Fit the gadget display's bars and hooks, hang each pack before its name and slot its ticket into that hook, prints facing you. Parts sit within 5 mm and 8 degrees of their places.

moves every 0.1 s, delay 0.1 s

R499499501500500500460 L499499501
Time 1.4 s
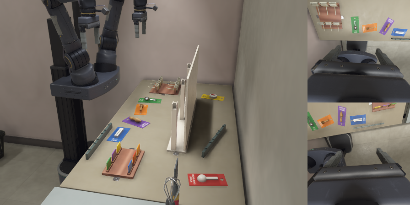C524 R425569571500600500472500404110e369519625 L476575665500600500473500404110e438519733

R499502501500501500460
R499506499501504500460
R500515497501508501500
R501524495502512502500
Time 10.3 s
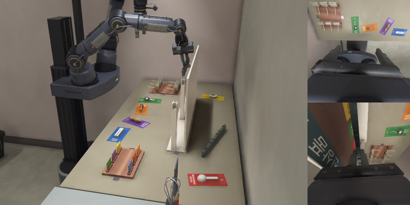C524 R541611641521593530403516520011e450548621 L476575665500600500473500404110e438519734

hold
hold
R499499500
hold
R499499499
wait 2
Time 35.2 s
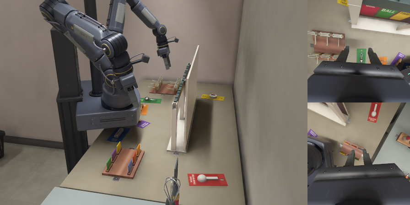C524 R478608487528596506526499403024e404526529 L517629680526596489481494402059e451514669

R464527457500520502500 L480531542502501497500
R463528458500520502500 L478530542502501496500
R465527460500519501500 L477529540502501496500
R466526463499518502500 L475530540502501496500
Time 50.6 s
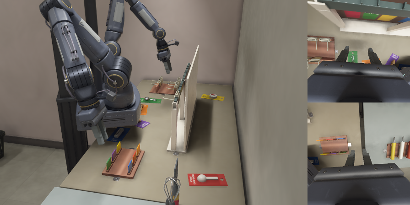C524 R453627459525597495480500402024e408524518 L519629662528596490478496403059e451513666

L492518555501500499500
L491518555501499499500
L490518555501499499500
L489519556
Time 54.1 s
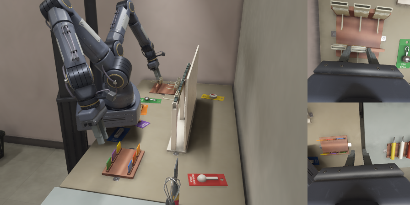C524 R453627459525597494480500402024e408524518 L504659726534594493480500402049e451539701

L514473466
L517477457500501501500
L518476452500501501500
L517475450500500501500
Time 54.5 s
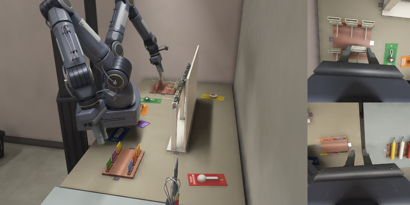C524 R453627459525597494480500402024e408524518 L509647714533594493480500402049e452529691

L516474448500500501500
L514475449
L513475448500501501500
L511475449
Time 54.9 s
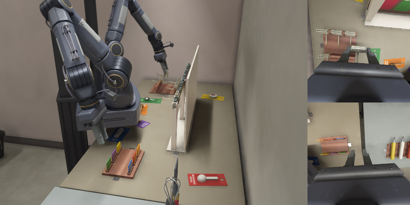C524 R453627459525597494480500402024e408524518 L516637693532595494479501402049e453519679

L511475448
L510476447
L509476446499500501500
L508476447
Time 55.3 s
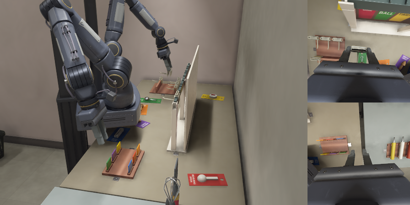C524 R453627459525597494480500402024e408524518 L520627671531595494479501402049e450513668

L507476447
L506477446
L506477445
L505478445499500499500
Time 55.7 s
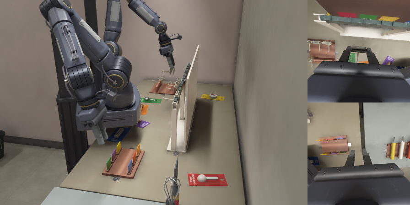C524 R453627459525597494480500402024e408524518 L523617649530595494479500402049e446511663

L504479445
L504480444
L504481445499500500500
L503483444
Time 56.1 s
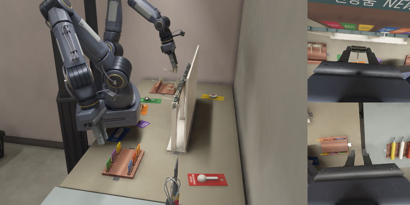C524 R453627459525597494480500402024e408524518 L525608626531595493479500402049e448510658

L502485444499500499500
L501486443
L501488444
L501491443499500499500e515500467
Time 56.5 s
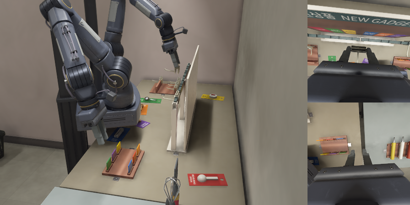C524 R453627459525597494480500402024e408524518 L526602602532595493479500402049e454509649

L501494443
L500498442500500499500
L500503446500500499500
L500511457500500499500
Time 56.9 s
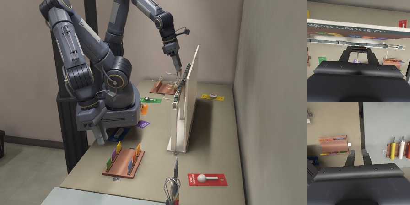C524 R453627459525597494480500402024e408524518 L526599578532594493479500402049e460509635

L500516471500500499500
L500517486
L500514497
L500509501
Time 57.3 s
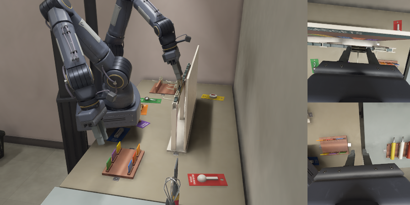C524 R453627459525597494480500402024e408524518 L526605564533594494479501402049e465512623

hold
hold
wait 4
L500500502
L499502502500500499500
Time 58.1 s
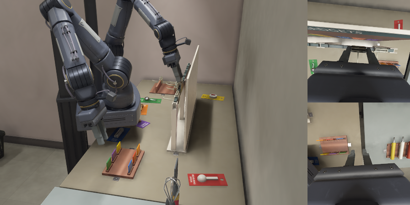C524 R453627459525597494480500402024e408524518 L526607564533594493479500402049e466513622

L499504502
L499505501
L500506501
L500506501
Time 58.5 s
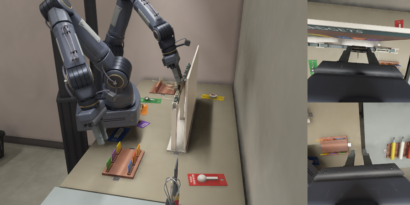C524 R453627459525597495480500402024e408524518 L526609564534594493479501402049e466513621

L499506501
L499505501
L499505501
L500505501
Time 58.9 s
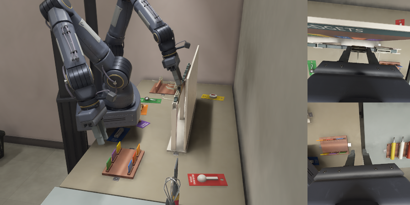C524 R453627459525597494480500402024e408524518 L526611564534594493479501402049e466513620

L500506501
L500506501
L499506501
L499505501
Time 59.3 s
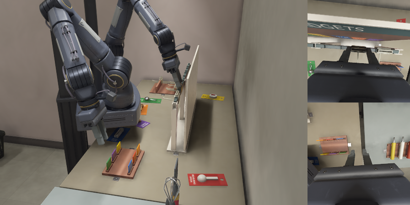C524 R453627459525597494480500402024e408524518 L526614564534594493479501402049e467514619

L499504501
hold
hold
hold
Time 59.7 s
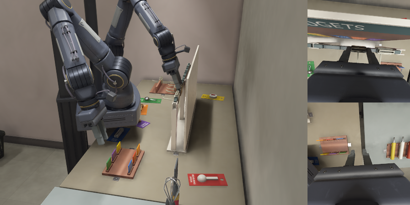C524 R453627459525597494480500402024e408524518 L526616564534594493479501402049e468514618

L500500501499500500510
hold
hold
hold
hold
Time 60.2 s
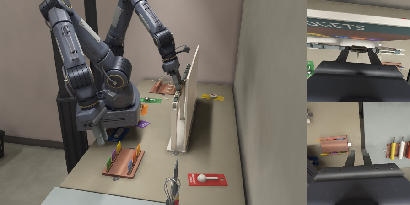C524 R453627459525597494480500402024e408524518 L526616564534594493479500402059e468514618

hold
L499497502
L497492502
L495486505
L493483513
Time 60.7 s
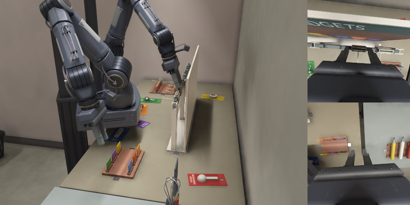C524 R453627459525597494480500402024e408524518 L525614564534594493479500402059e467514619

L494484525
L497489540499500501500
L499495550
L500499555499500502500
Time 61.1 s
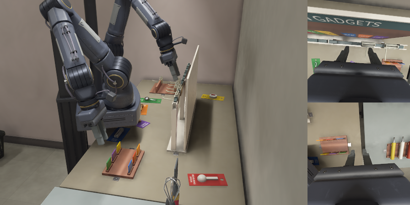C524 R453627459525597495480500402024e408524518 L524608576534594492479499402059e462510629

L500500558
L500502558
L500504557500501501500
L500506558
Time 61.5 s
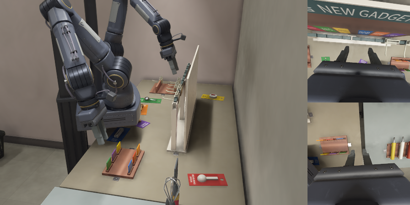C524 R453627459525597495480500402024e408524518 L524609600532594491479498402059e456509645

L500507557
L500509558
L499511557501499501500
L499512556
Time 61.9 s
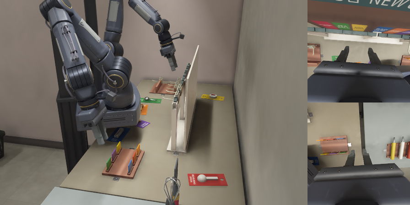C524 R453627459525597495480500402024e408524518 L524612624531594490478497402059e450510656

L499513555
L499514556
L498514555
L498515556
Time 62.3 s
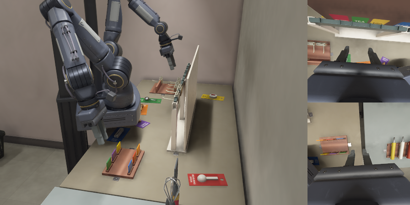C524 R453627459525597494480500402024e408524518 L523618647531595491479497402059e447511662

L497516556
L496517554501500500500
L495517554
L494518555
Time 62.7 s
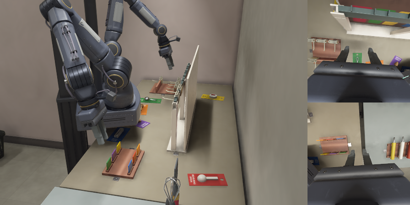C524 R453627459525597494480500402024e408524518 L522625670531595491479498402059e449513668

L494519555501500499500
L493519554
L492519554
L491519554
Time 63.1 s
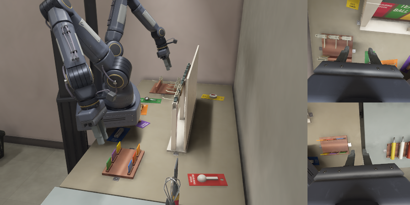C524 R453627459525597494480500402024e408524518 L519633693531595492479498402059e453518676

L490519553501500499500
L489518553
L488518553
L487519553
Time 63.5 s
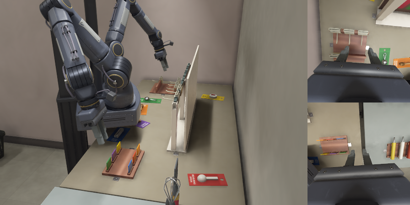C524 R453627459525597494480500402024e408524518 L515641715532594492479499402059e455526687

L486519552501499499500
L485519551
L487520545500500499500
L490525533
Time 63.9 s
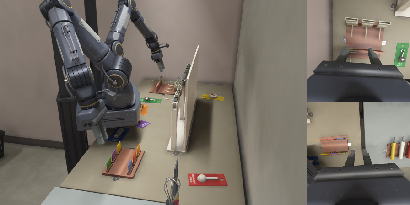C524 R453627459525597494480500402024e408524518 L510649737533594493480500402059e455536698

L494526519
L498522508
L500515502
L500507499
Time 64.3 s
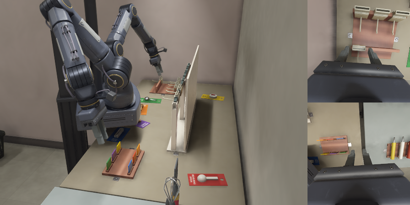C524 R453627459525597494480500402024e408524518 L507658744533594492479499402059e455546705

hold
hold
hold
L500504499
L500508498501500500500
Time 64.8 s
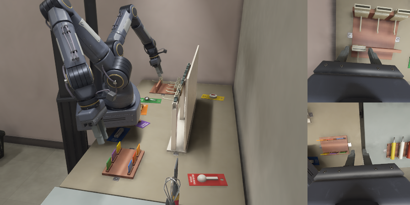C524 R453627459525597494480500402024e408524518 L507660744534594493480500402059e455547706

L500511498
L500510499
hold
L500501499500500500471
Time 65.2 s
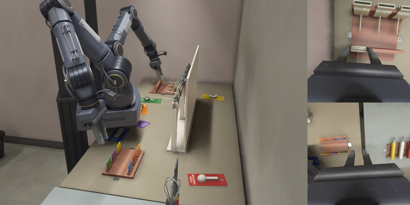C524 R453627459525597494480500402024e408524518 L507664744533594493479500402059e456550707

L500500499
L500501499
hold
hold
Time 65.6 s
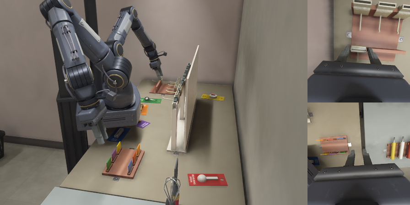C524 R453627459525597494480500402024e408524518 L507665743533594493479500402051e456550708

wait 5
L500500498
hold
hold
hold
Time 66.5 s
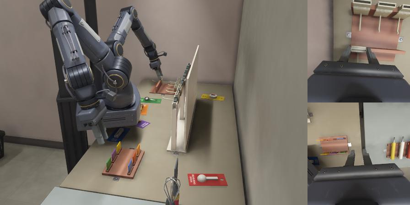C524 R453627459525597494480500402024e408524518 L507665743533594493480500402049e456550707

L500493499
L500486499
L501474498
L502467493
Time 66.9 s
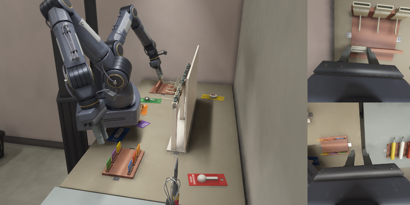C524 R453627459525597494480500402024e408524518 L507661743533594493480500402049e456548707

L506468480
L510475467
L514478457
L515477452
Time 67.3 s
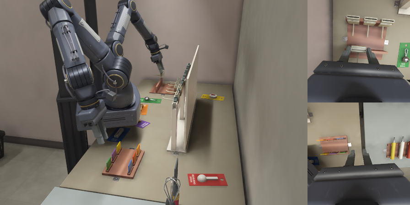C524 R453627459525597494480500402024e408524518 L510649733533594494480501402049e455538700

L515477450
L513476450501500501500
L513476449
L512476449
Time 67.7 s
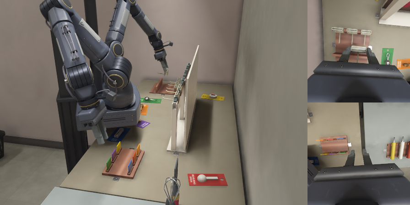C524 R453627459525597494480500402024e408524518 L516640712533594495480501402049e455527688

L511476450
L510475449
L510476450
L510476450
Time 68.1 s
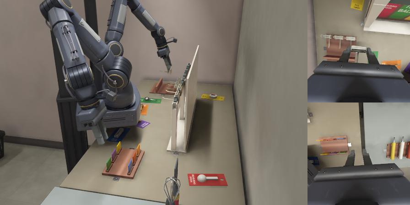C524 R453627459525597494480500402024e408524518 L521630691533594495480502402049e452518676

L509476449
L508476448
L507477449
L508476448499501499500
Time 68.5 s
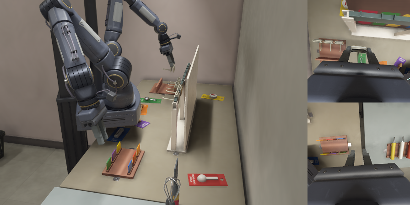C524 R453627459525597494480500402024e408524518 L525620670533594495480502402049e448513668

L507477447
L506479448499500500500
L506480448
L506480446
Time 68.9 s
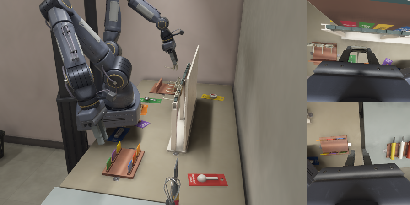C524 R453627459525597494480500402024e408524518 L527611648533594494479501402049e445511664

L505482446
L504484446
L504485445
L503488446
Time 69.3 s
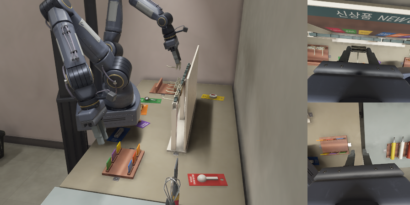C524 R453627459525597494480500402024e408524518 L529603625533594494479501402049e448510659

L503491444499500499500
L502494444
L501498445
L501502448
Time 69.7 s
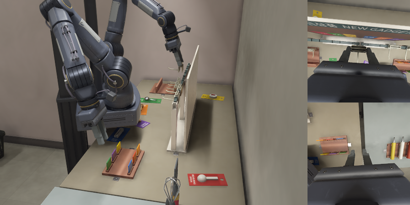C524 R453627459525597494480500402024e408524518 L530600602534594494479501402049e455509651

L500509458
L500514473
L500516487
L500514496
